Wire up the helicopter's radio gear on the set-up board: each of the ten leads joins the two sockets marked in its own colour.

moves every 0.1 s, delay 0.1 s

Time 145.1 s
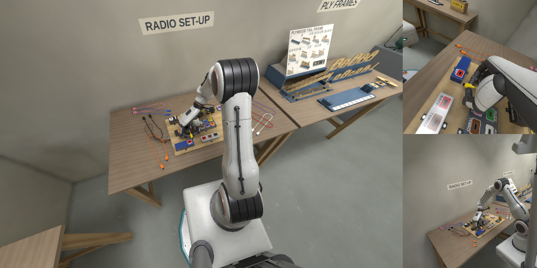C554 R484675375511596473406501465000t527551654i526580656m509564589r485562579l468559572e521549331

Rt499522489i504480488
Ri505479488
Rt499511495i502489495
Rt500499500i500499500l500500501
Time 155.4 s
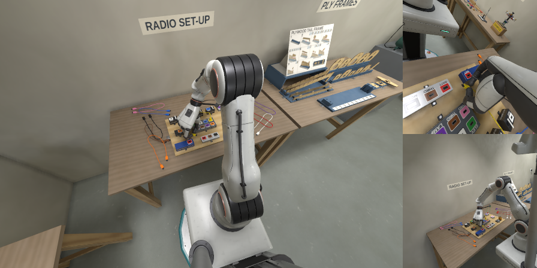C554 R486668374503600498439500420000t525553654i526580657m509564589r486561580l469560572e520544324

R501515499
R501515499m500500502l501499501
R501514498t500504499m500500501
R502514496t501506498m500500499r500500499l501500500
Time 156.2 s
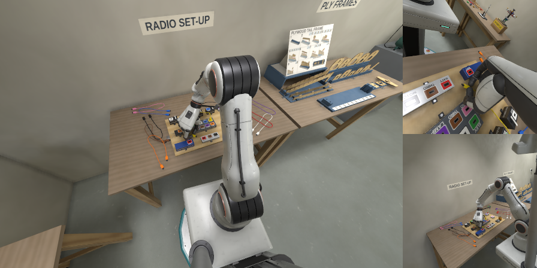C554 R485672376503600499438501421000t525553652i526580657m509564589r486561580l469559573e519546326

hold
Rt500505499i501494497
Rt500502500i500498499
Rt500499500i500501500
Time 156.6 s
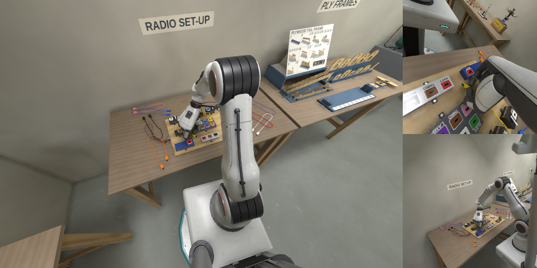C554 R485672376503600499438501421000t525553652i526580657m509564589r486561580l469560572e519545326

Rt500498500i500502500
Rt500497501i500503500
Rt500497502i500504501
Rt500492503i499510501m500499502r500499502l500499502
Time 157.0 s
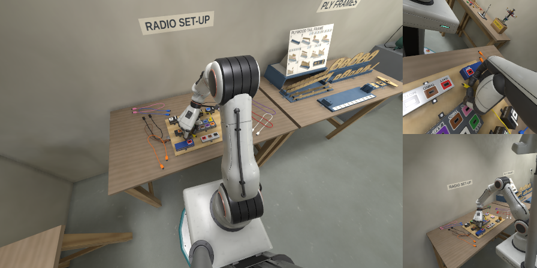C554 R485673376503600499438500421000t525552650i526579656m509564589r486561580l469560572e519546327

Rt499488505i498513501m500499508r500498506l500500504
Rt499486506i498515502m500499508r500498505l501498505
Rt499483508i498516503m499499511r500498509l502497508
Rt498481508i497517504
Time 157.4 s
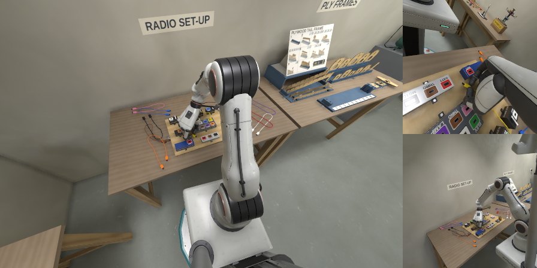C554 R485673376503600499438501421000t526552649i526582653m509562596r486559585l468559576e519546327

Rt497479509i497517504m500500506r500499506l501499505
Rt496479509i497516505
R503510493i497516505m500501502r500500502l500500502
R503507493t495481509i497516505
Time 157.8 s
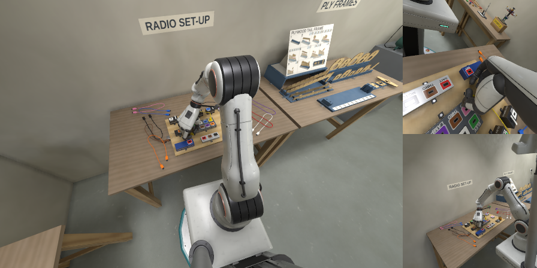C554 R485672376503600499437502422006t526547651i525586654m509561604r486557593l470556583e519545326

R504501493t495481508i497516504
R504494493i498515504
R503486495t496486504
R502475499500499500500i499506503
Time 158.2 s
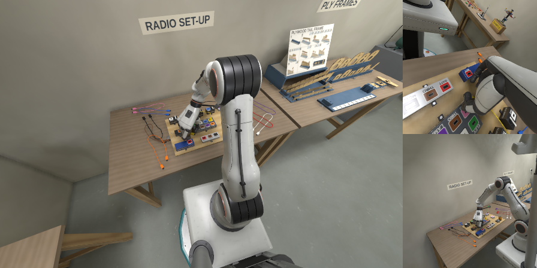C554 R486669374503600497438500421026t522533658i523599658m509562605r486557593l470556584e520544324

R500462503500505500500t501507498i500499501
R497457507500511500500t503515496i501490498
R495470512500518500500t503514496i502489497
R493489516500524500500i501491497
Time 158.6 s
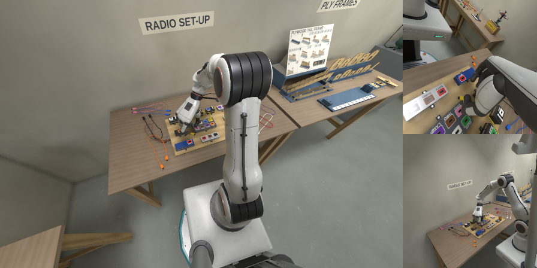C554 R485656376502600498432500427023t523536657i523599659m509562605r486557593l470556584e522540318

R494511514500522500500
R495526510500517500500t500501500
R497528506501510501500i500499500
R499522502
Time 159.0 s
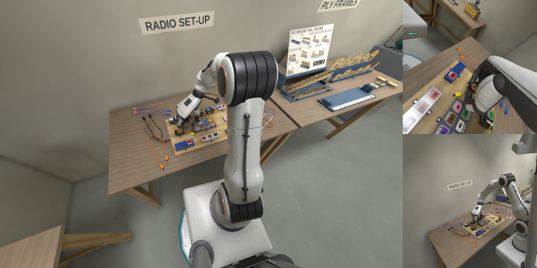C554 R482660382502600496412500453012t524543655i525590657m509562605r486557593l470556584e523541320

R501512499
hold
hold
hold
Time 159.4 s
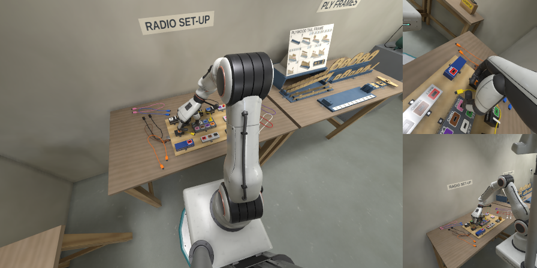C554 R482664383501600497411500454011t524543655i525590657m509562605r486557593l470556584e523542321

R500488499500496500500
R499476498500491500500
R497473497500482500500
R496478496500473500500
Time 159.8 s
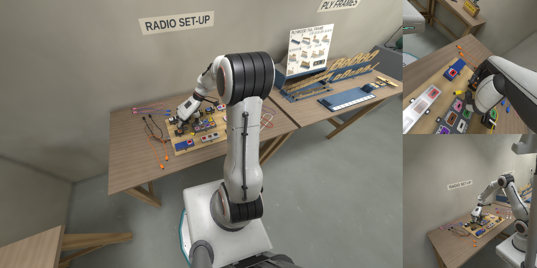C554 R482658382501600498416500445011t524543655i525590657m509562605r486557593l470556584e522541320

R496486496499469499500
R496492495499468499500
R496496495499468499500
R496497495499468499500
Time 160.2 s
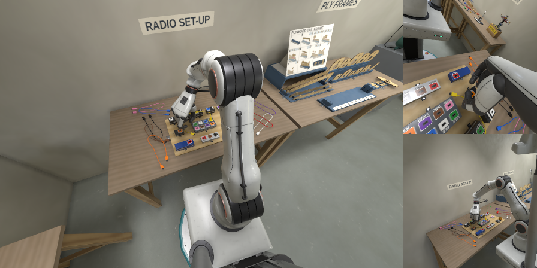C554 R480652380502600499450500413011t524543655i525590657m509562605r486557593l470556584e516544324

R495500495499468500500
R495502494499468500500
R495505494500468499500
R496508495500468499500
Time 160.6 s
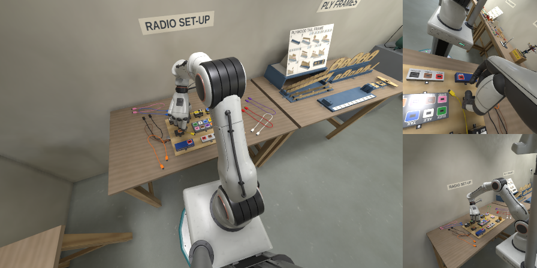C554 R478652378503600500497500400011t524543655i525590657m509562605r486557593l470556584e509547325

R497514495500471499500
R497519495500474500500
R498522496500484500500
R499520498500494500500
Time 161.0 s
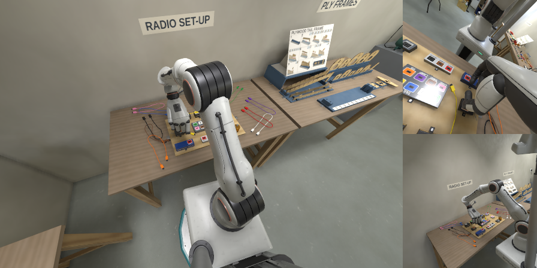C554 R476659377503600501535500406011t524543655i525590657m509562605r486557593l470556584e503549325

R501512499
hold
R501499499501500500500
hold
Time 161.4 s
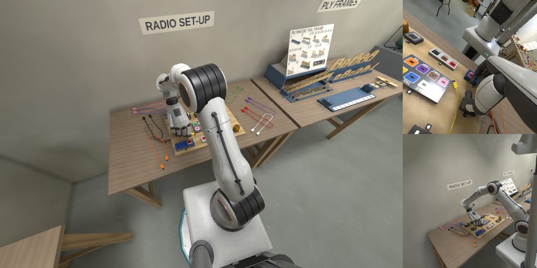C554 R476664377503600501541499409011t524543655i525590657m509562605r486557593l470556584e502551326

hold
R511504503
R520509506
R520514505500499500500
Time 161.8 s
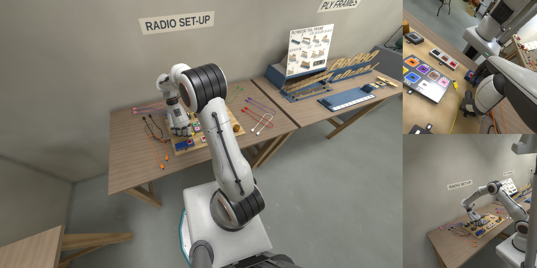C554 R477665377503600501541500409011t524543655i525590657m509562605r486557593l470556584e502551327

R513516503
R509516502
R506516501
R503513500
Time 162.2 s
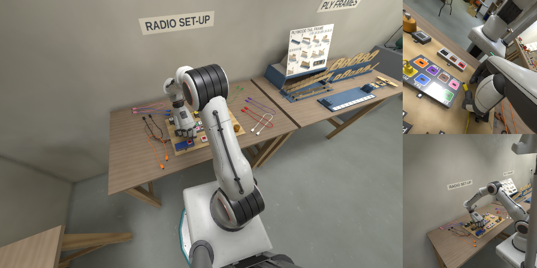C554 R484673380503600501541499409011t524543655i525590657m509562605r486557593l470556584e503554330

R501509499
R501506499
Rm500500501
hold
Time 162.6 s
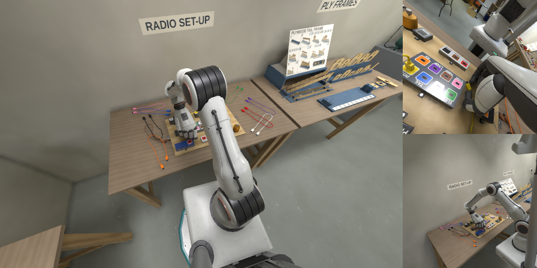C554 R484675380503600500542499409011t524543655i525590657m509562605r486557593l470556584e503555332

hold
Rt500505500i501495500
hold
Ri500495500
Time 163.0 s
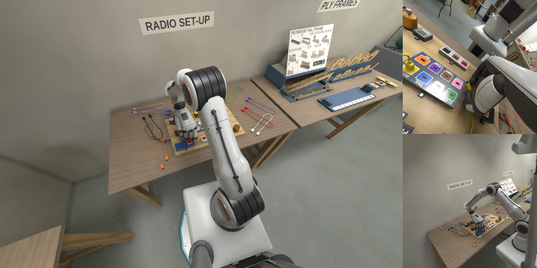C554 R484675380504600499541498409008t524546655i525588657m509561606r486557593l470556584e503555332

Rt500503500i500495500
Rt500499499i500498499m500500499
Rt501502497i501496497m500500496r500500497l501500498
Rt501506496i501494496m500499495r500500496l501500496
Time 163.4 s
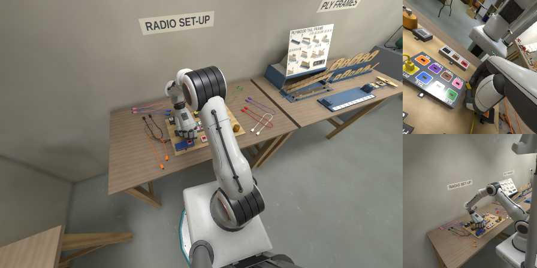C554 R484675380504600499541498409004t524547655i525584657m509561605r486557593l470556584e503555332

Rt501505498m500499495r500500496
R500503500t500503500i500497500m500500495r500500496l501501496
R500499500m500500495r500500496l500501497
R500494500t501504499i501496499m500500496r500501496l500501497
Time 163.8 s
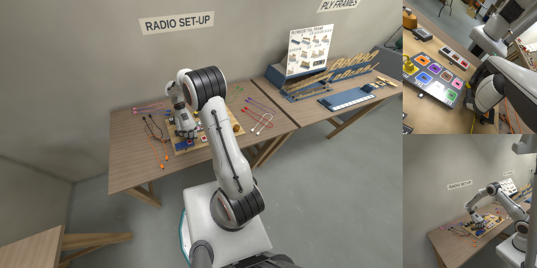C554 R484675379503600500542498409001t524549654i526582655m509561599r486557588l470557579e503555331

R501488500t501505498i501495498m500500496r500501496l500501497
R501483499i501495498m500500496r499501496l500501497
R501479499t501505498i501494497m500501496l500501497
R501477500t500505498i501493497m500501497r499501497l500501497
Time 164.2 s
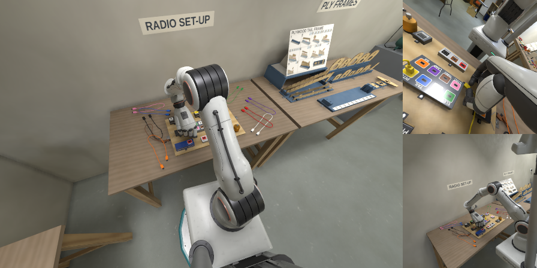C554 R484670379503600501541500409000t525551653i526581656m509561593r486558583l469558575e504551328

R501479500t500506498i501493498m500501497r500502498
R501485499t501506499m500502498r500502498
Rt500504499i500497499r500502499
Rt500504499i500496499m500501499r500502499
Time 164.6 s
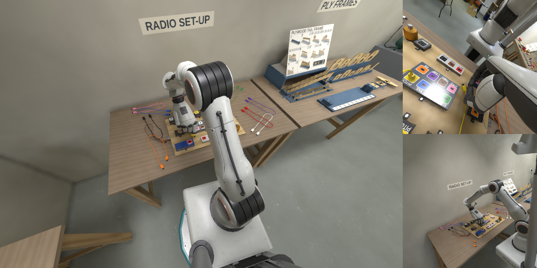C554 R484663380503600502542500409000t525556652i527575654m509563590r486560580l469559573e505549326

Rt499500503i500499503m499498516r500497514l501497512
Rt500501503
Rt500503502
Rt500502499i500498499m500501503r500500502l500500502
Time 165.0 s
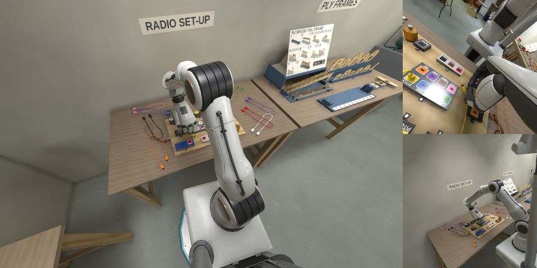C554 R484663379503600501542500409000t524556655i527575657m509561602r486557591l470556582e505549326

R501499500500503500500t500501498
R501499501500510500500t500495499i499504499
R501500502500517500500t500489502i498512500
R501500502500524500500t500487502i498514500
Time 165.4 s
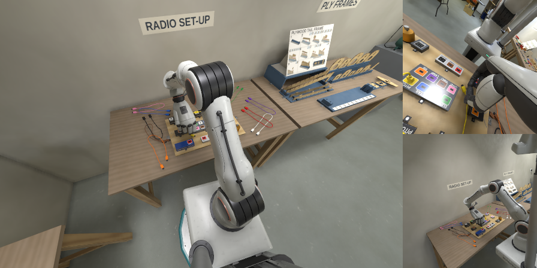C554 R484663380504600501532500405000t524554654i526577656m509562605r486557594l470556585e506550328

R501499503500528501500t500491500
R502499504500530501500
R502499504500530501500
R501499504500530501500
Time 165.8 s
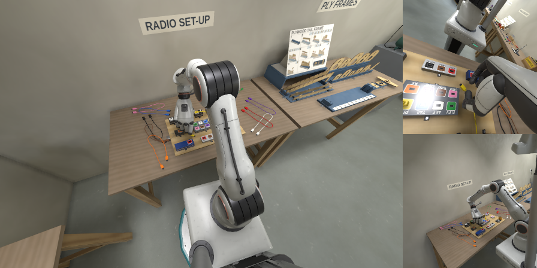C554 R484663381504600500495500400011t524544655i525589657m509562605r486557594l470556585e511551330

R501499503501529501500
R501500504501529500500
R501499504500529501500
R501499504500530501500
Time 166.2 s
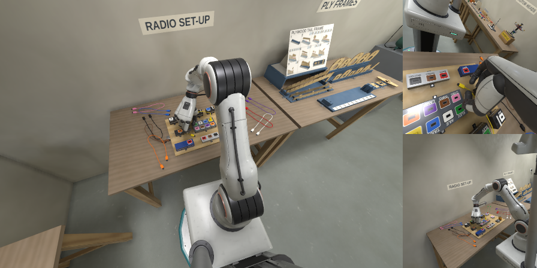C554 R484663384504600498446500416011t524543655i525590657m509562605r486557593l470556585e518548329

R501499503501530501500
R501499503501529501500
R501500504501528500500
R501501503501527500500
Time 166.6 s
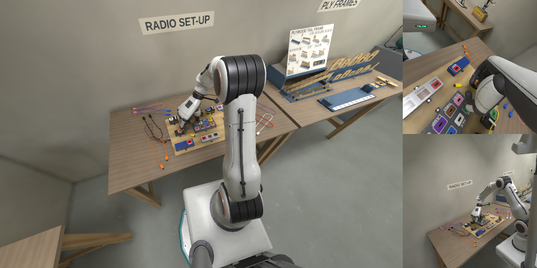C554 R484663386502600496414500449011t524543655i525590657m509562605r486557593l470556585e524543323

R501502502501523500500
R501502501501515501500
R501502501501509501500
hold
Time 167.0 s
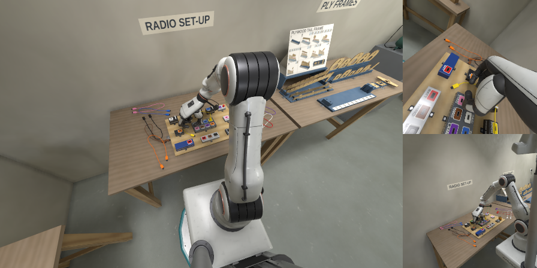C554 R484664387501600496403500477011t524543655i525590657m509562605r486557593l470556585e526540319

R500500499
hold
hold
R505504488501497500500
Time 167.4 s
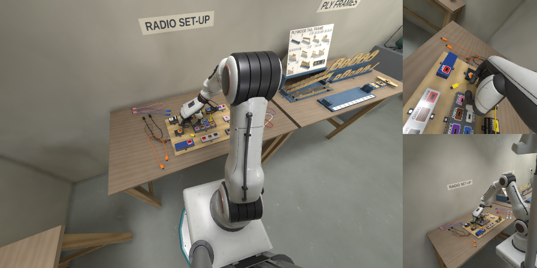C554 R484665387501600496402500479011t524543655i525590657m509562605r486557593l470556585e526540319

R509509478500495500500
R509512478500495500500
R507513485500495500500
R505515490
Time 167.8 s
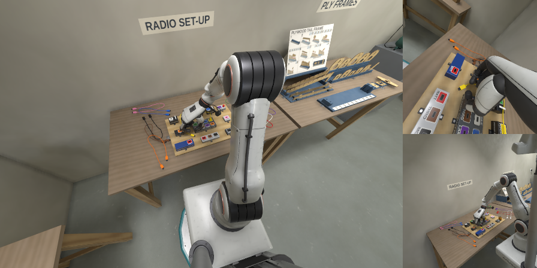C554 R487669380501600497404500472011t524543655i525590657m509562605r486557593l470556585e526539318

R503514494
R501511497500499500500
R500508498
R498505497
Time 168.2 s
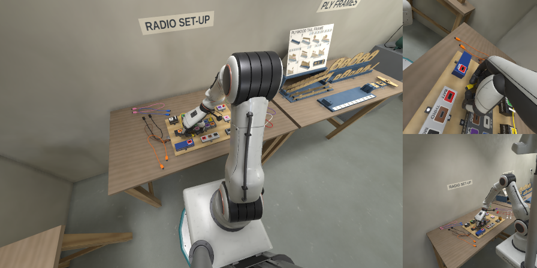C554 R487674378501600497405500470011t524543655i525588655m509562605r486557593l470556585e526541320

R495504496
R492504496i499503503
R490503495i499505504
R489502494i498506505
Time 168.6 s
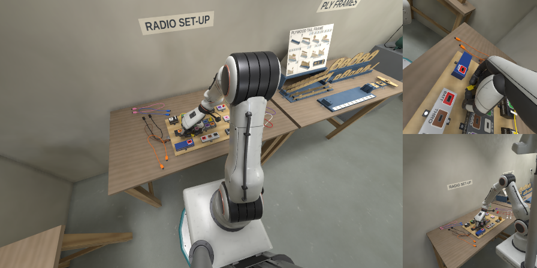C554 R485675377501600497405499470010t524543655i526586653m509562605r486557593l470556585e525541320

R489501495i499502501
R490499496i500501501
R490500495
R490500495
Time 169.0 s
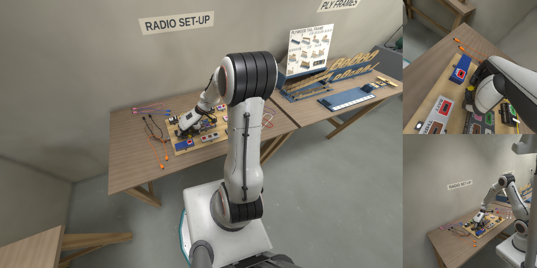C554 R480676375501600497405500470011t524543655i525589657m509562605r486557593l470556585e523540319

R490500496
R491500496
R494500497i499502501
R497499498
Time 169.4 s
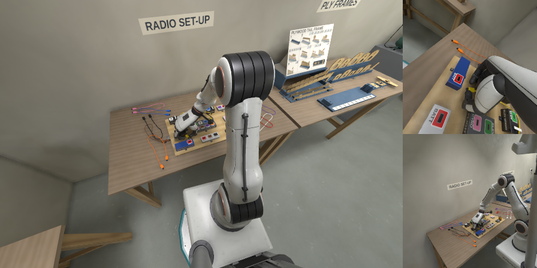C554 R476676374501600497405500470011t524543655i525589657m509562605r486557593l470556585e522540318

hold
Ri499502500
R501500499
R501500500
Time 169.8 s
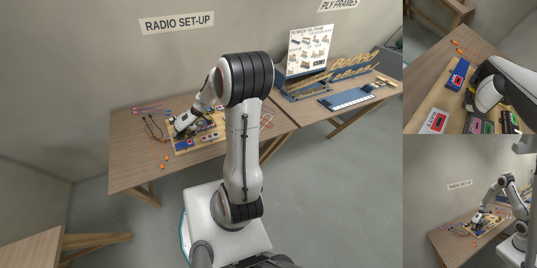C554 R476675373501600497405500470012t524543655i525590657m509562605r486557593l470556585e522540318

R499500503
R498499506
R498500507
R498501507
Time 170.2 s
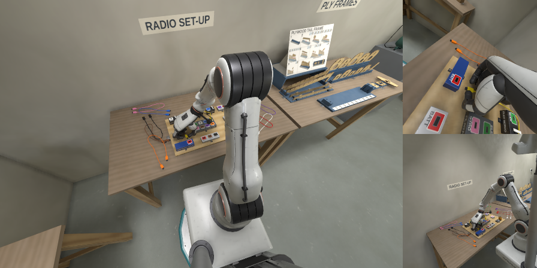C554 R475676375501600496405500470012t525543655i524591657m509562605r486557593l470556585e521541319

R499503505i500500501
R501504502
Rt498498500i499500501
hold
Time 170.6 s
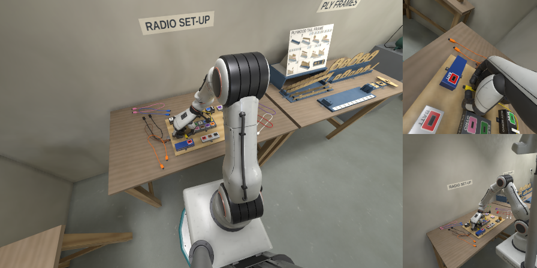C554 R474676377501600497405500470010t525545654i525590655m509562605r486557593l470556585e521541321

Ri499500502
hold
Rt499501501i499499502
Rt500504500i500496501
hold
R502504500t500504500i500496501
Ri500497501
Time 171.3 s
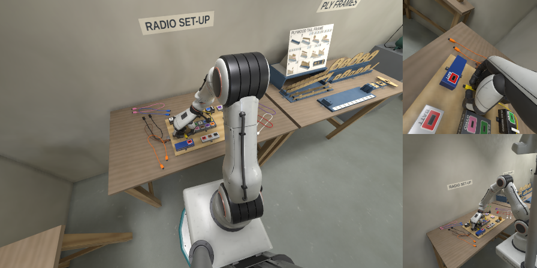C554 R474676377501600496405499470005t524548654i525587655m509562605r486557593l470556585e521542321

Ri500497502
Rt500502500i500497501
Rt500503500i500497501
Ri500497501
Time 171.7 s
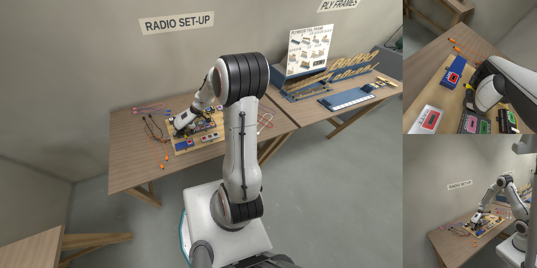C554 R474676377501600497405499470002t524550654i526584655m509562605r486557593l470556585e521542321

Rt500499500i500501501
Rt500501499i500499500m500500499r500500499l501500499
Rt501504498i501496498m500500495r500500496l501500496
Rt501506498i501494498r500500496
R501499499m500500495r500500496l501501496
R501496499t501506498m500500496r500500496l501501496
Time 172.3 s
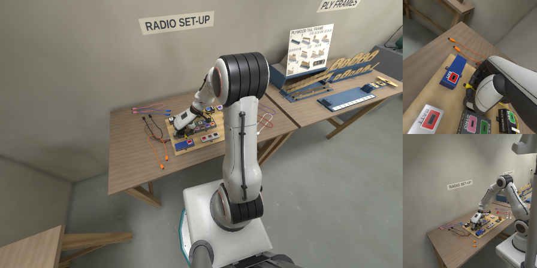C554 R474676377501600497405500470000t525551653i526582655m509562600r486557590l470556581e521542321

R501491499i501494498m500500496r500500496
R501486499t501507498m500500496r500501496l500501497
R501483499i501493498m500500496r500501496l500501497
R501484499i501493497m500500496r500501496l500501497
